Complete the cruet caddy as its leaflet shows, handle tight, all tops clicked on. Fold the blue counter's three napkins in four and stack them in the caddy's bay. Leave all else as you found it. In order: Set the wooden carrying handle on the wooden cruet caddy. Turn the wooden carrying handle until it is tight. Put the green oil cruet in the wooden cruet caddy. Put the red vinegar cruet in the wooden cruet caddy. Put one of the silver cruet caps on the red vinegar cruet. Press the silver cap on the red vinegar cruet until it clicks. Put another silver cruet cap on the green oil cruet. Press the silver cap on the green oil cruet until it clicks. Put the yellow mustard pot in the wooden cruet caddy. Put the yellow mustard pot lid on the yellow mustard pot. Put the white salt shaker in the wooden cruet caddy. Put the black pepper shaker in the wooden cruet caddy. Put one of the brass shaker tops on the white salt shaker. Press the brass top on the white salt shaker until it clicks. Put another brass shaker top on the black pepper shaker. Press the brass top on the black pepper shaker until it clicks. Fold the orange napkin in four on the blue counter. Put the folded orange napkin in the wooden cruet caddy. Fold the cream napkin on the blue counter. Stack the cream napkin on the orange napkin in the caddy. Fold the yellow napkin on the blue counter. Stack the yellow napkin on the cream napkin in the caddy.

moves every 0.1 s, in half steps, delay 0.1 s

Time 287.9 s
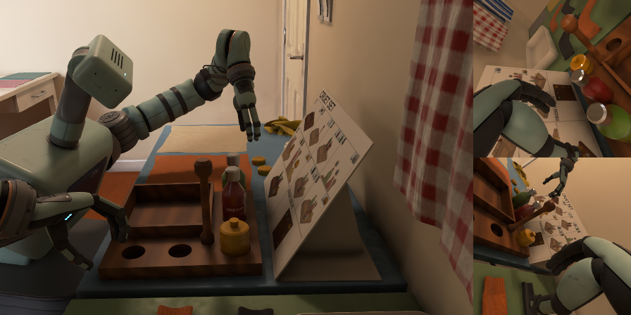C521 R451576363540591508563466570040t513513604i518566605m504565605e356578338 L503570472508600503468500595060t513497605i518425605m504424605e471560556

L514506589503472497500
L512508588503472497500
L511508586503472497500
L512508588504472496500
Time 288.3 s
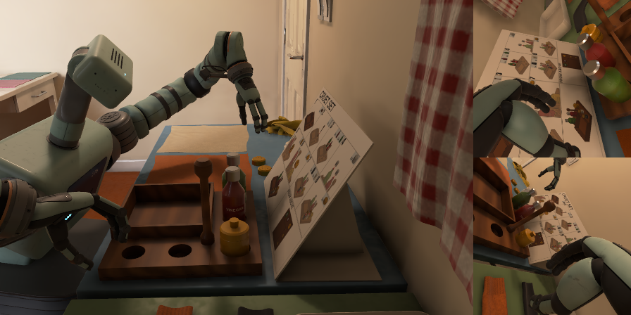C521 R451576363540591508563466570040t513513604i518566605m504565605e356577338 L506573491510599506448500585060t513497605i518425605m504424605e460561569

L514508589504472496500
L515508588503472497500
L521508585503474497500
L528510580504474496500
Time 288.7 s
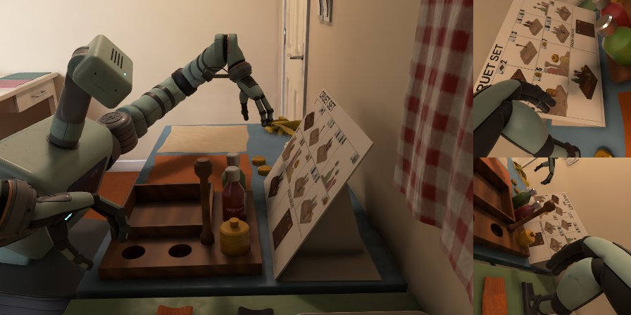C521 R451576363540591508563466570040t513513604i518566605m504565605e356577338 L510575511511599510431500572060t513497605i518425605m504424605e449562578

L539512574504476496500
L550514569503482497500
L559518560503486497500
L564522549504488496500
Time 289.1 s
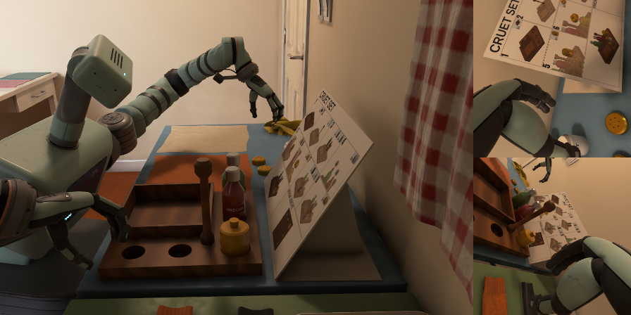C521 R451576363540591508563466570040t513513604i518566605m504565605e356577338 L520579527511598514420500560060t513497605i518425605m504424605e447564581

L561528535
L551536522503496497500
L538540509
L525536503501498499500
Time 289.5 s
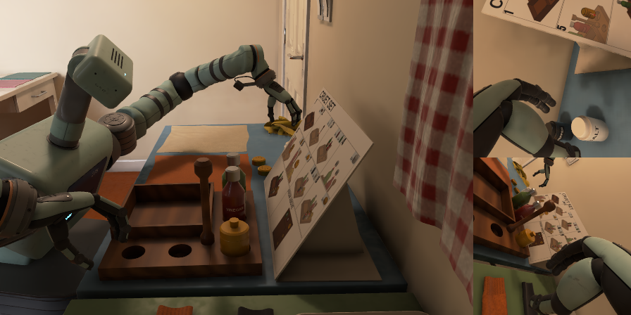C521 R451576363540591508563467570040t513513604i518566605m504565605e356577338 L532586535511598517417500556060t513497605i518425605m504424605e451567579

L517530500e511506494
L510522498
L504510499
hold
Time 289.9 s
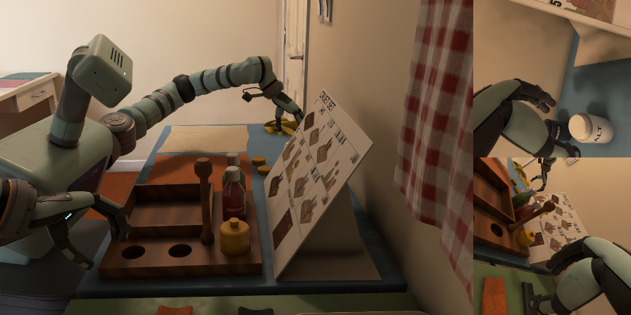C521 R451576363540591508563466570040t513513604i518566605m504565605e356577338 L536593535511598517417500555060t513497605i518425605m504424605e452568578

hold
L497496500
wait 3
L499496499
hold
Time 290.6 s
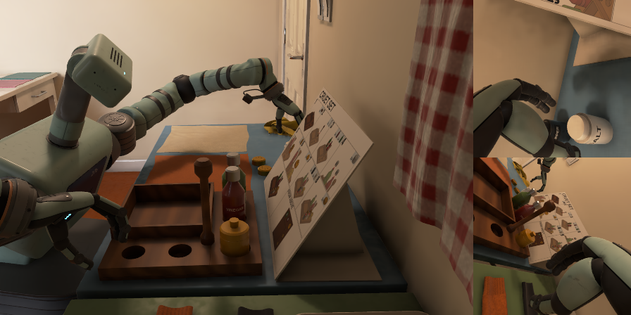C521 R451576363540591508563467570040t513513604i518566605m504565605e356577338 L536593535512598517417500555060t513497605i518425605m504424605e452568578

L497496500
hold
hold
L497506500
L497514500
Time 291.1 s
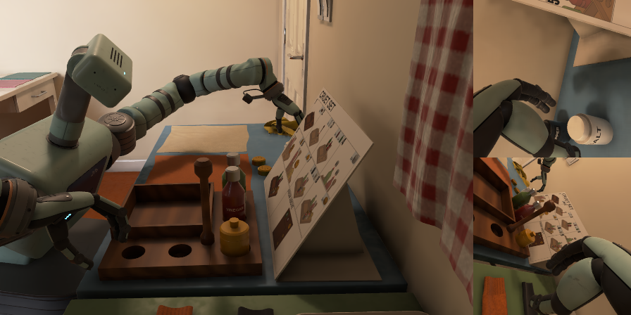C521 R451576363540591508563466570040t513513604i518566605m504565605e356577338 L536594534512598517417500556060t513497605i518425605m504424605e452568579

L497522500
L499528501
L499528501
L497528500
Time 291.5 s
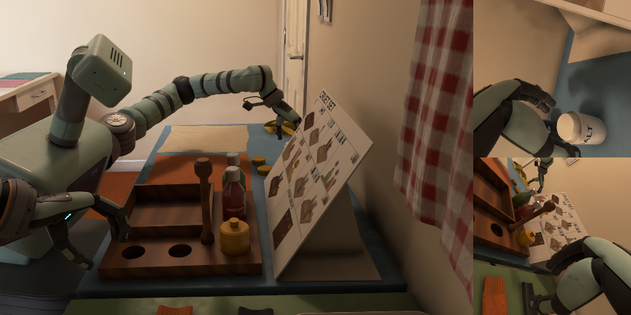C521 R451576363540591508563467570040t513513604i518566605m504565605e356577338 L536600534512598517417500555060t513497605i518425605m504424605e451570579

L497524500
L497522500
L497518500
L499512501
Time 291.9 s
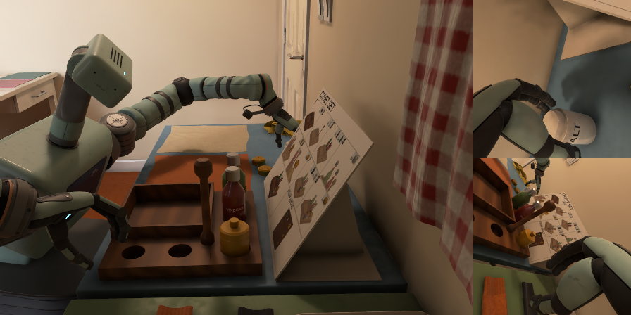C521 R451576363540591508563467570040t513513604i518566605m504565605e356577338 L536606534512598517417500556060t513497605i518425605m504424605e451571580

L499504501
L497500500
hold
hold
Lt500499499i500504500m500503500
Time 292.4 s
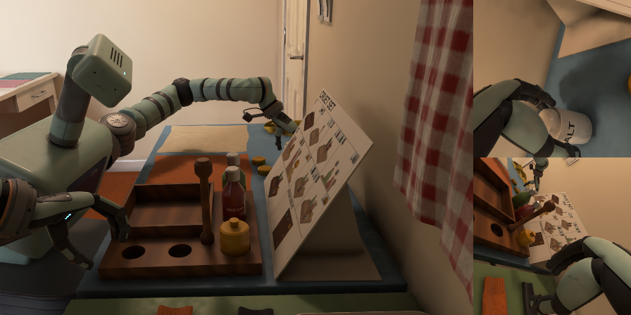C521 R451576363540591508563467570040t513513604i518566605m504565605e356577338 L536607534512598517417500556059t513497605i518425605m504425605e451571580

Lt500497499i500506500m500505500
Lt500496500i500506500m500505500
Lt499494500i500506500m500505500
Lt499494500i500506500m500505500
Li500505500m500505500
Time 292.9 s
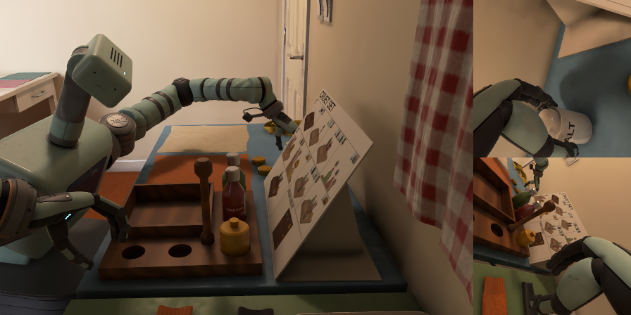C521 R451576363540591508563467570040t513513604i518566605m504565605e356577338 L536607534512598517417500556047t513491604i518433605m504431605e451571580

Lt500495500i500505500m500505500
Lt500496500i499500500m500505500
Lt500496500i500499500m500505500
Lt500501500m500505500
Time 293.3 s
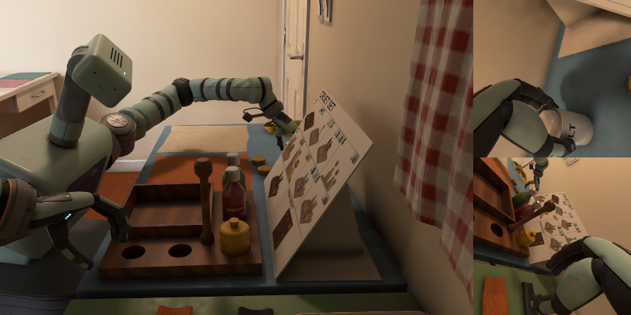C521 R451576363540591508563467570040t513513604i518566605m504565605e356577338 L536607534512598517417500556039t513487604i518435605m504436605e451571580

Lt500497500i500503500m500501500
Lt501490499i500508499m500502499
Lt501482497i500511498m500503498
Lm500505498
